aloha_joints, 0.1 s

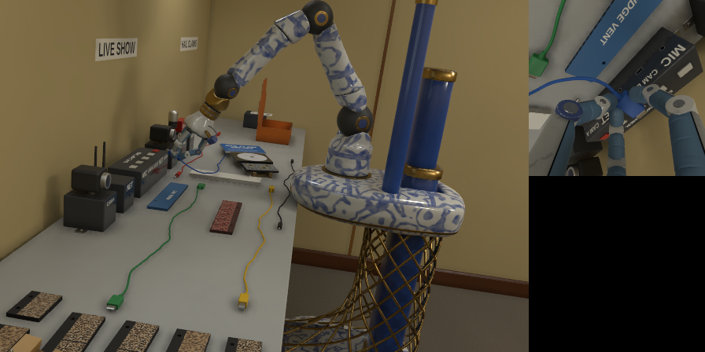R joints -23 25 -5 115 -29 14 35, 575 133 116, 49 0 -87, 85 19 49, 13, tips 0 -8 146, 21 12 147, -10 5 146. Torso joints 528. Base. Camera 217 1642 508, 6 -96 -27, -99 -10 12
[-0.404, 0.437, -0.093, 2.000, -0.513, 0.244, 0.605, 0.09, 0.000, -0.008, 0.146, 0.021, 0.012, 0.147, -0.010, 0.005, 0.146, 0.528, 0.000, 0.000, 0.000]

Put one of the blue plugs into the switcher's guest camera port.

[-0.364, 0.452, -0.050, 1.974, -0.490, 0.278, 0.571, 0.00, 0.000, -0.003, 0.143, 0.007, 0.006, 0.140, 0.004, 0.001, 0.139, 0.527, 0.000, 0.000, 0.000]
